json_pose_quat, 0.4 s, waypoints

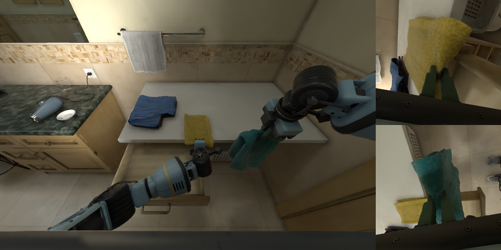R 463 -267 1015, 21 0 -98, -98 -1 -21, 10. L 587 -54 793, 87 1 -49, -49 0 -87, 10. Base. Head 0 46. Camera 175 0 1355, 70 0 -72, 0 -100 0
{"right": {"position": [0.463, -0.267, 1.015], "rotation": [0.075, -0.708, 0.699, -0.075], "gripper": 0.010}, "left": {"position": [0.587, -0.054, 0.793], "rotation": [0.358, -0.611, 0.611, -0.354], "gripper": 0.010}, "base": [0.000, 0.000, 0.000], "head": [0.001, 0.798]}

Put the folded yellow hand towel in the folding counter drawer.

{"right": {"rotation": [0.075, -0.706, 0.700, -0.075], "gripper": 0.005}, "left": {"position": [0.587, -0.054, 0.799], "rotation": [0.355, -0.613, 0.612, -0.351], "gripper": 0.005}}
